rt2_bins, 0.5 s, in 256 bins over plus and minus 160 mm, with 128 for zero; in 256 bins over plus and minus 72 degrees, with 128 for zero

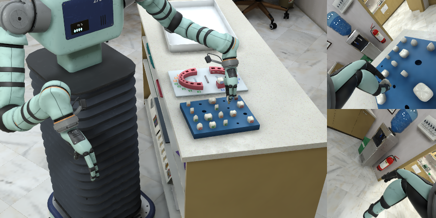R 476 -277 206, -1 0 -100, 100 0 -1, 81, tips 13 -10 103, 18 89 104, 3 90 105. L 352 425 75, 0 0 -100, -89 45 0, 4, tips 13 -27 104, 13 -50 106, 6 -37 57. Base. Camera 1292 -669 999, -64 52 -57, 63 77 0

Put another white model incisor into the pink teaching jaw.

0 128 128 128 128 128 128 0 128 128 128 128 128 128 128 128 128 91 171 147 128 128 175 255 128 129 128 128 128 128 128 127 127 128 128 128
